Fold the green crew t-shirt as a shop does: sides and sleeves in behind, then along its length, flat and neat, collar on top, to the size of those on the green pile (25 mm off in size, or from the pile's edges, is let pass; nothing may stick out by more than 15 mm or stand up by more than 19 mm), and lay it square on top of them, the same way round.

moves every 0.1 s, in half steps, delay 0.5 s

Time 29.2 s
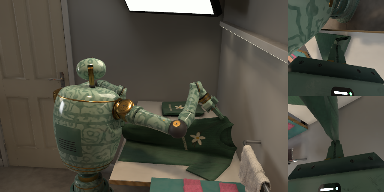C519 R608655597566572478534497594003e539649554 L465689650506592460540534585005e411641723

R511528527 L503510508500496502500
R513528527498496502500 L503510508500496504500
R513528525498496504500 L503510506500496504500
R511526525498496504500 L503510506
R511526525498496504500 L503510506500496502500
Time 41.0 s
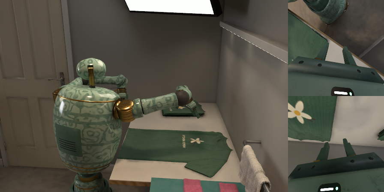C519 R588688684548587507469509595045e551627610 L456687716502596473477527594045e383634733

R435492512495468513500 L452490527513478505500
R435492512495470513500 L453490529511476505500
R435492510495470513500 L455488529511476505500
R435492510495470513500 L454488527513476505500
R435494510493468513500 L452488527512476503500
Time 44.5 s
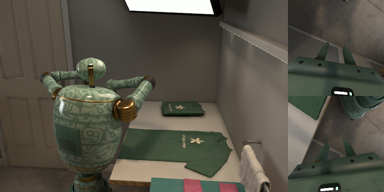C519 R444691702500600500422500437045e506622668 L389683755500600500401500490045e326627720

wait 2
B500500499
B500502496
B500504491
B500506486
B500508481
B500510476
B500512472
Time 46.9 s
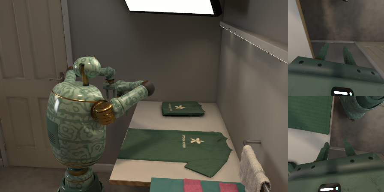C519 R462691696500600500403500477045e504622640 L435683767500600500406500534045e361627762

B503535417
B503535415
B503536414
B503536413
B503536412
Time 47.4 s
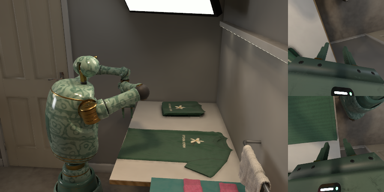C519 R472691687500600500400500508045e493622620 L468683764501600500421500561045e399627783

B503537412
B503537411
B503537411
B503537411
B503537412
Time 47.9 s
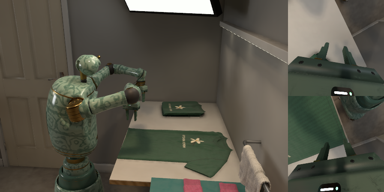C519 R479691676500600500408500539045e478622605 L500683749501600500445500583045e440627790

B503536414
B502536414
B502535415
B503535416
B503534419
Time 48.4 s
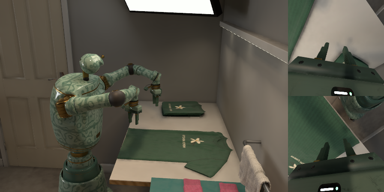C519 R482691662500600500425500567045e458622596 L525683725500600500474500597045e482627783

B502532422
L498498500 B502532423
B502531426
B502530429
B502528432
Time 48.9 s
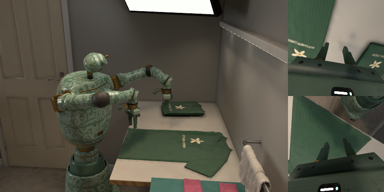C519 R480691651500600500447500585045e441622594 L540683699500600500503500600045e511627768

B502527435
B502525439
B501524442
B501523446
B501521450
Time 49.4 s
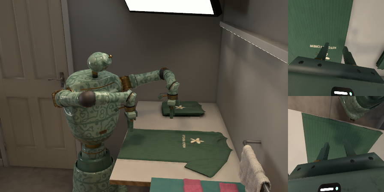C519 R476691639500600500475500597045e419622597 L547683668500600500532500595045e542627739

B501519454
B501517459
B500516463
B500514468
B500511472
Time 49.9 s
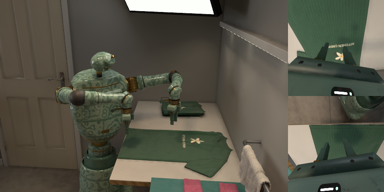C519 R471691633500600500494500600045e408622602 L546683647500600500550500587045e555627721

B501509477
B500508482
B500506487
B500503492
hold
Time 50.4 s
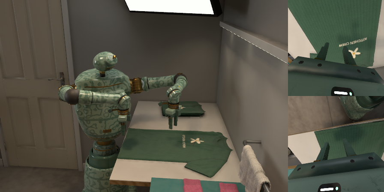C519 R467691629500600500509500600045e399622608 L543683631500600499562500578045e563627701

hold
hold
hold
R500502500 L520502494498494496500
R500506500 L543506488495490490500
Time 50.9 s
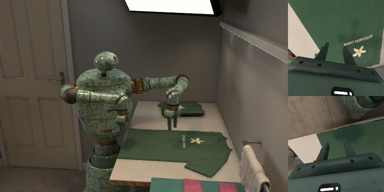C519 R465691627500600500513500599045e397622610 L542683627500600499566500576045e565627695

R500512500 L565510482493484487500
R502514500 L576512476490480485500
R502514500 L580514474490480483500
R502512498 L582514474490480481500
R500512498500498500500 L582512474488480481500
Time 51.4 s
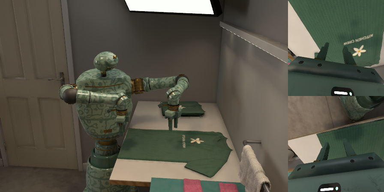C519 R465691627500600500513500599045e397622610 L544684626502600498563500577045e565627695

R500514500 L582512476488478483500
R502514500 L582512476490478483500
R502514500 L582514474490480481500
R500518500 L580520476490482481500
R500522500 L576528478492484483500
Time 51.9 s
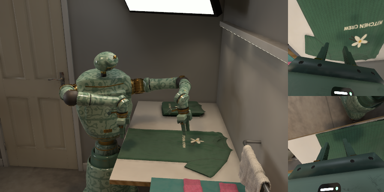C519 R466695627500600500513500599045e397625609 L567688619519598492547498588045e565630695

R500524500 L574536481494486484500e491508471
R500526500 L574538481496488484500e489510467
R498526502 L574538481496488484500
R498526502 L574540481496488484500
R500526500 L574540481494488484500
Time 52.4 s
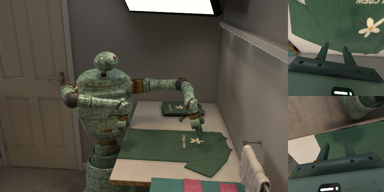C519 R466700627500600500512500599045e398629609 L589693613535593490530500595045e564633690

R500526500 L570538481494488484500
R498520502 L559530484495490486500
R498514502 L541522488497494490500
L522510494
R500502500
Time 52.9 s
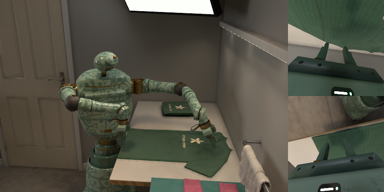C519 R466707626499600500512500599045e399633609 L609704608548588492518499598045e560639679

hold
hold
hold
hold
hold
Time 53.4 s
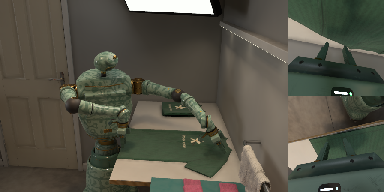C519 R466711626500600500512500599045e399636608 L618709606554584493512500599045e556645671

hold
L500500498
hold
L498498500
L498498502500498500500
R500500502 L500500502
R502506502 L502506502
R502512500 L504512504
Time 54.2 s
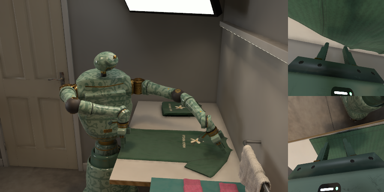C519 R466711626500600500512500599045e399636609 L618710605554584493513500599045e555645670

R504516500 L506516503
R504518498 L504516502
R502520500 L502518500
R500518502 L500518500
R500512502 L500512500
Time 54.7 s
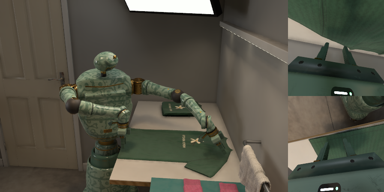C519 R466712626499600500512500599045e400637609 L619711606554584494512500599045e555646670

R500508500 L500508502
hold
R498500502
hold
hold
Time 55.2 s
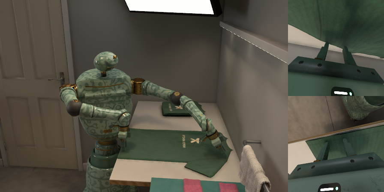C519 R467717626499600500512500599045e401640609 L620716605554584494512500599045e554649668

R500502500 L498502500
R500504500 L498504500
hold
L500500502
hold
hold
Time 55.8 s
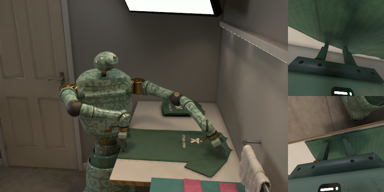C519 R467717626500600500512500599045e401641609 L620716606554584494512500599045e553649668

R500504500 L500502500
R498506500 L498504500
R498504502 L498504500
hold
hold
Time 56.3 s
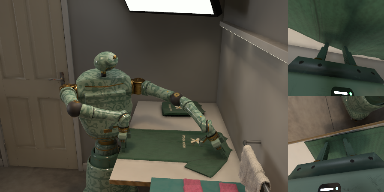C519 R467718626500600500512500599045e401641609 L620717606554584494512500599045e553650668

R500502500
hold
L500504500
L500506500
hold
L500506502
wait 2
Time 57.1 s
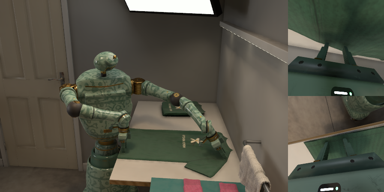C519 R467719626500600500512500599044e401642609 L620718606554584494512500599045e553651667

R500504502500500500494 L500506504500500500493
R501504506500500500490 L501506506500500500490
R501504508 L501506508
R501504508500500500493 L501506510502500502492
R501504508 L501506510
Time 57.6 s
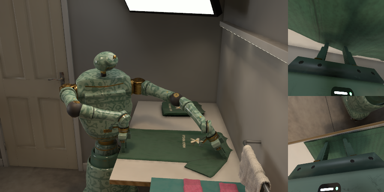C519 R467719626500600500512500599044e401642609 L620718606554584493512500599045e553651667

R501504508500500500495 L501506510500500500495
R499504508 L503506510500500500500
R499504508500500500494 L503506510502500502494
R501504508 L503506510
R501504508502500502496 L503506510500500500496
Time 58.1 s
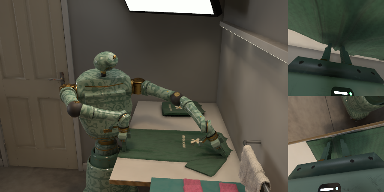C519 R467719627500600500512500599027e401642609 L620718607554584493512500599028e554650669

R501504508 L503506510500500500500
R501504508500500500493 L503506510502500500493
R501504508500500500493 L503506512502500502493
R501504510 L503508512
hold
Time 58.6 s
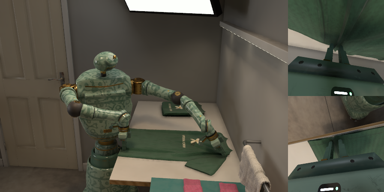C519 R467719629500600500512500599013e402641609 L620718608554584493512500599014e556649672

hold
R500504502500500500490
hold
hold
hold
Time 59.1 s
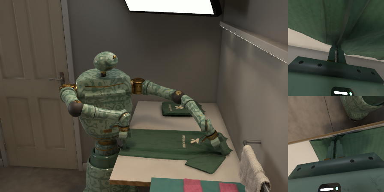C519 R468719631500600500512500599006e402641610 L620718610554584493513500599005e557649673

hold
R500494504 L501494508500498500500
R501486508 L501482512
R499478512502498498500 L502468518500498498500e514470525
R499476514502496498500 L501458526500498496500
R499478514504496496500 L501458532500496496500
R500482516504496496500 L502462536500496498500
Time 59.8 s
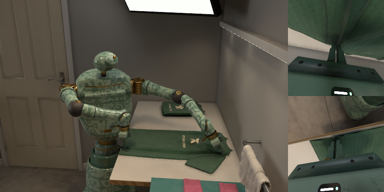C519 R468719631500600500512500599004e402641610 L620718610554584493512500599005e557648674

R499486514504496496500 L502464538500496496500
R500486516506496497500 L502464538500496496500
R500484516506496497500 L502464538500496496500
R500484516504496496500 L502464538500494496500
R500486516504496496500 L500466536500494496500
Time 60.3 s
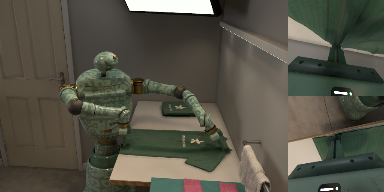C519 R468714634503600502510498600004e401638609 L620709616556583494510500599005e562641684

R499486514504496496500 L500464536500496496500
R499486514506494495500 L502464538500496496500
R498484516506494495500 L502464538500496496500
R498486516504496496500 L502464538500496496500
R500486516504496496500 L502464538500494496500
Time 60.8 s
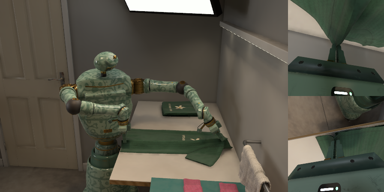C519 R468710638506600506506494600004e400637609 L621700626559580496506501600005e566637696

R500484516506496497500 L502466538
R499484514506496497500 L500464536502496496500
R497484514504496496500 L498462536500496496500
R498484516504494496500 L494464537500496496500
R496484519506494495500 L494464537500496496500
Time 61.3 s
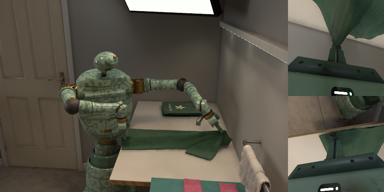C519 R468706642510599510501490599004e398637608 L621690636562578497503501600005e567637707

R496486517506496497500 L493464535500494496500
R496486517506496497500 L491464535500494496500
R498484516506494495500 L491464535500496496500
R498484516506494495500 L494464537500496496500
R496484517504496498500 L494462537500496496500
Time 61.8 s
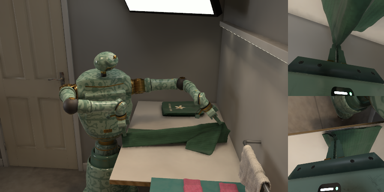C519 R468702646512598515496486599004e396636607 L620681646565576499499501600005e567638717

R496484517504496498500 L492464537502496496500
R496484517506496495500 L491462535502496496500
R496484517506496495500 L493464535500496496500
R496486517506494497500 L493464535500496496500
R498484516506494497500 L494464537500496496500
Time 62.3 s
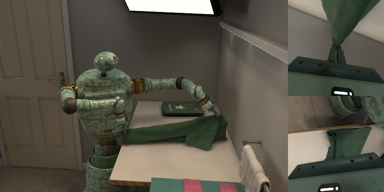C519 R467698650515597520492481598004e394636607 L618672655568574501496502600005e567640725

R498484516506496495500 L492464537500496496500
R496484517506496495500 L492462537500496496500e494512517
R496486517504496498500 L493464535500496496500e493514515
R497488514504496498500 L495470529500496496500e497510508
R499490510504496498500 L496478520
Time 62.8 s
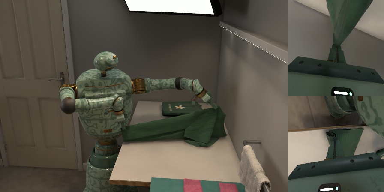C519 R466694654517595525487477596004e393635607 L616662664570571503493502600005e565642731

L497488510
R498498502
hold
L500500502
hold
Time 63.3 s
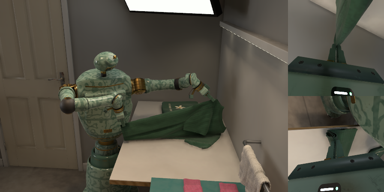C519 R465690658519594530483473595004e392635606 L614654673572569505490504599005e564645735

hold
hold
hold
hold
hold
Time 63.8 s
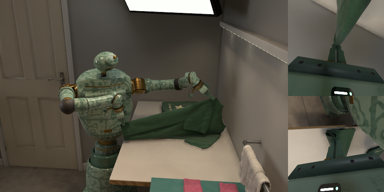C519 R465690659519593530482473595004e392636606 L614653674572569505490503599005e564645735

hold
hold
hold
hold
hold
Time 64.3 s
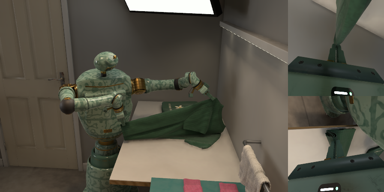C519 R465690659519593530482473595004e392636606 L614653674572569505490503599005e564645735

R500506496 L500508502500498500500
R499514492502498502500 L500518502
R501518490504496504500 L502528498500498502500
R501520490506498503500 L503530492
R503516490 L506526481500502502500
R503510490502504502500 L505520471500504502500
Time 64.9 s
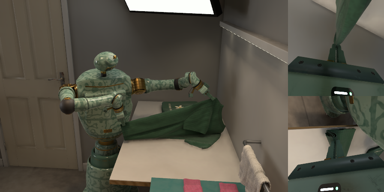C519 R465690659519593530482473595004e392636606 L614653674572569505489503599005e564645735

R503508492 L507518467500504502500
R501510492502504502500 L507518467500504502500
R501510492502504502500 L507520467500506502500
R501508492502504502500 L505520467500506502500
R501508492502504502500 L505520467500504502500
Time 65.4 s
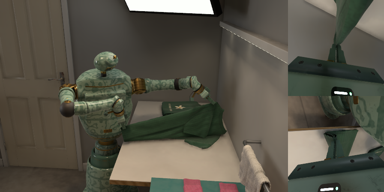C519 R466695655517593534483469593004e391640606 L615661670571570506489503599005e564644734

R501506490502504504500 L505522471500504502500
R501506488502504504500 L505526471500504504500
R501506490502502504500 L505526471500504504500
R501506490502502504500 L505524471502504504500
R501506490502502504500 L505524471
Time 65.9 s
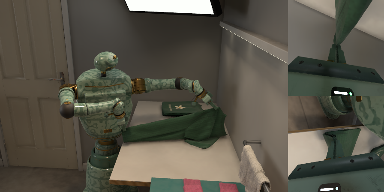C519 R467698653516592535487467593004e391642606 L617666661570572504493502600005e566641728

R501506488502504504500 L505526471500502504500
R501506490502504504500 L503524474500504504500
R501506492502502504500 L504520480
R501504494 L503514486500502502500
L501506492
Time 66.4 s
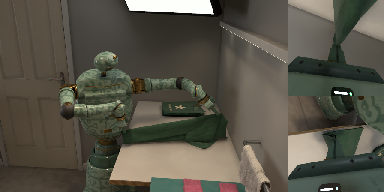C519 R467699650514592537490464593004e391643606 L619673653567574503496500600005e567639722

hold
hold
hold
hold
hold
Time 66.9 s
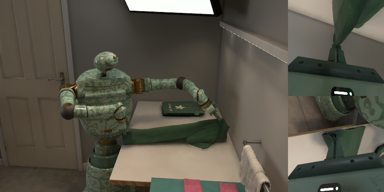C519 R468701648512592538493463592004e392644606 L620678648565576502498499600005e567638717

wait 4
R498500498502502502500 L499506494
R499500494 L501512486500502502500
R499500488502502504500 L500518480
R499500486502502504500 L500522476502502502500e501488474
R498500484502502504500 L501522474502502504500
R499502486504502504500 L501520472500504504500
R501502486505502506500 L501524474500504504500
